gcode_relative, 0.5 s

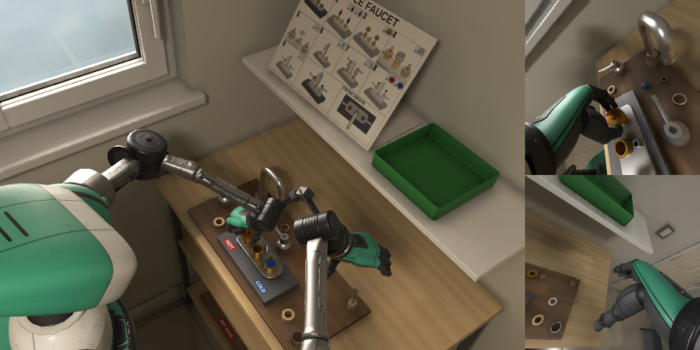R 570 27 327, 0 0 -100, 100 0 0, 96, tips 15 -12 123, 21 106 124, 4 106 125, -13 107 122, -28 104 102. L 442 347 90, 1 0 -100, 39 -92 0, 34, tips 15 -23 124, 24 -72 125, 6 -71 126, -10 -40 66, -21 -39 60. Base. Camera 195 -479 1237, 22 65 -73, 95 -31 2

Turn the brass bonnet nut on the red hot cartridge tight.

T2 G91 G1 X-0.8 Y1.2 Z-0.6 A0.0 B0.1 C-22.6 S15.6
T2 M100 (thumb) 1.3 -12.6 -3.2
T2 M100 (index) -0.7 8.8 -1.2
T2 M100 (middle) -0.9 9.2 -2.2
T2 M100 (ring) 0.1 0.2 -4.8
T2 M100 (little) 0.8 -1.6 -4.7
